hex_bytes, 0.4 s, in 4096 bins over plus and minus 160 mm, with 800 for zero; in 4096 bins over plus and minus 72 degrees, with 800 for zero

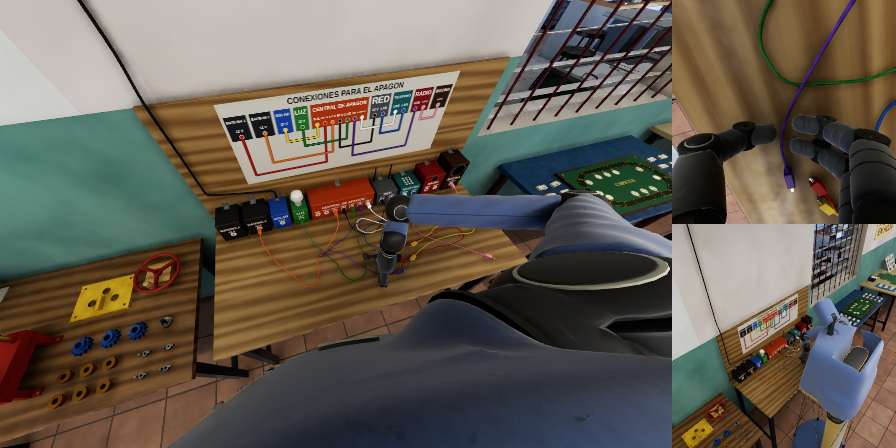R 178 862 373, 0 100 0, 7 0 100, 16, tips 0 -20 159, 15 19 160, -15 18 160. Base. Head -20 54. Camera 879, 0 81 58, 100 0 0

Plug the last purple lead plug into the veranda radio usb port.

8008068CE800800800E5D800800800800800800800800800800800800800800
